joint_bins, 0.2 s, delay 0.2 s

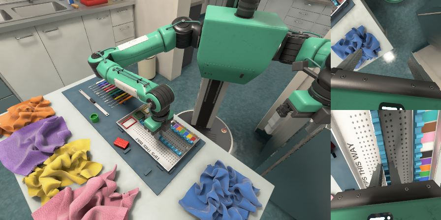R joints 68 53 -69 117 80 -99 1, 508 -250 34, 0 0 -100, -86 51 0, 17. L joints 109 35 -87 102 -72 100 -96, 540 128 251, 0 0 -100, -25 97 1, 110. Torso joints 560. Base. Camera 883 -165 598, -67 -12 -73, -22 97 5

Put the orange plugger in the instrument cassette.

128 138 133 134 134 126 136 40 128 128 128 128 128 128 128 255 128 128 128 128
